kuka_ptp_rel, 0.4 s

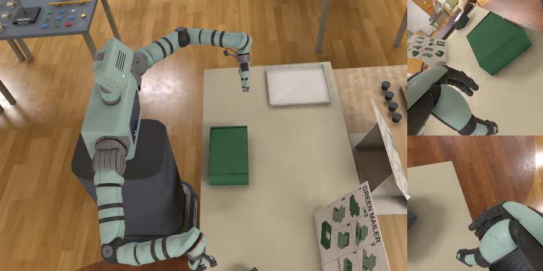R joints 8 68 15 100 123 -140 -147, 396 -520 138, 51 25 -82, -73 -37 -57, 33, tips 13 16 104, 18 62 105, 3 62 105. L joints 59 67 -43 77 139 -91 -37, 537 303 170, 0 0 -100, -16 99 0, 55, tips 12 -5 104, 18 -73 105, 3 -73 105. Torso joints 239. Base. Camera 549 -963 1519, -11 58 -80, 99 4 -11

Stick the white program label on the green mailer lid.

R: PTP_REL {A1 -0.37, A2 -0.63, A3 0.86, A4 -0.71, A5 -0.42, A6 -0.20, A7 -1.09}
R: GRIP(32.2)
L: PTP_REL {A1 0.23, A2 0.18, A3 -0.15, A4 1.23, A5 -0.55, A6 0.47, A7 0.98}
L: GRIP(55.3)
SET_base({forward -5.4, left -27.5, turn_left 1.40})
